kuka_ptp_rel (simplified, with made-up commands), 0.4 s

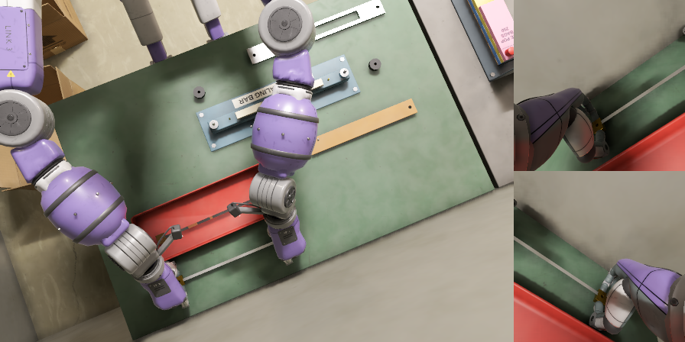R joints 114 28 -102 49 76 -42 33, 738 -222 -5, 1 0 -100, 100 0 1, 9, tips 17 29 106, 18 63 107, 6 44 73, -10 41 65. L joints 114 1 -105 35 73 -47 46, 739 27 -5, 0 0 -100, -100 0 0, 9, tips 17 -29 106, 18 -63 107, 6 -44 72, -10 -40 64. Torso joints 383. Base. Camera 649 -2 933, -8 4 -100, 38 92 1

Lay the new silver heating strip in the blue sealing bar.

R: PTP_REL {A1 -0.04, A2 -0.07, A3 0.03, A4 -0.15, A5 0.07, A6 0.01, A7 -0.11}
R: GRIP(0.0)
R: SET_thumb({thumb_x -0.7, thumb_y 3.9, thumb_z -1.6})
R: SET_index({index_x 0.2, index_y -3.3, index_z -1.6})
R: SET_middle({middle_x 0.0, middle_y 0.1, middle_z -2.4})
R: SET_ring({ring_x 0.0, ring_y 0.1, ring_z -2.4})
L: PTP_REL {A1 -0.05, A2 -0.09, A3 0.04, A4 -0.22, A5 0.07, A6 0.03, A7 -0.16}
L: GRIP(0.0)
L: SET_thumb({thumb_x -0.1, thumb_y -1.3, thumb_z -0.6})
L: SET_index({index_x 0.5, index_y 2.1, index_z -0.4})
L: SET_middle({middle_x 0.1, middle_y -0.1, middle_z -3.9})
L: SET_ring({ring_x 0.0, ring_y -0.1, ring_z -3.6})
